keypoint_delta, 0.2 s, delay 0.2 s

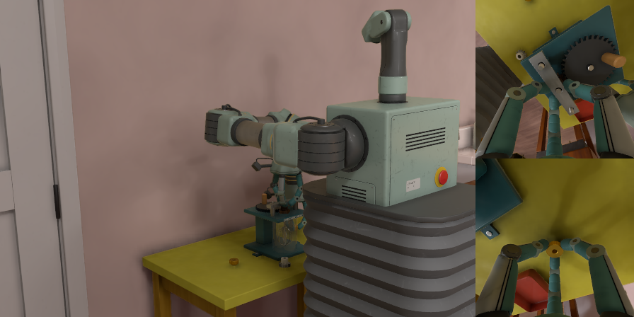R 173 637 1977, 0 100 0, 33 0 94, 23, tips 0 -19 146, 17 9 146, -17 9 147. L 134 497 1780, 0 100 1, -62 0 78, 19, tips 0 24 147, 12 -8 145, -12 -8 145. Base. Camera 661, -1 20 98, 100 3 0

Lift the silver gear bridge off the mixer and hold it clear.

R499511500506500514496500486t500506497i494495497m507495496 L499500500510500488491500512t500489496i499508498m502508497 B500500500
